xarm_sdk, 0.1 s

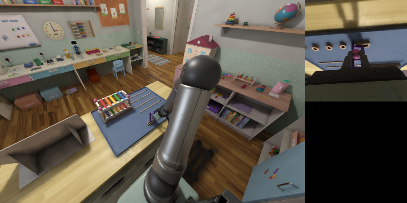R 360 -275 93, 47 0 -88, 0 100 0, 21. Base. Camera -6 93 734, 55 -50 -67, -67 -74 0
arm.set_servo_cartesian([359.9, -275.3, 93.0, -179.9, 28.1, 180.0])
arm.set_gripper_position(163)
base.move(0.0, 0.0, 0.0)

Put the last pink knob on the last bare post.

arm.set_servo_cartesian([362.7, -273.7, 145.0, -179.8, 27.9, 180.0])
arm.set_gripper_position(0)
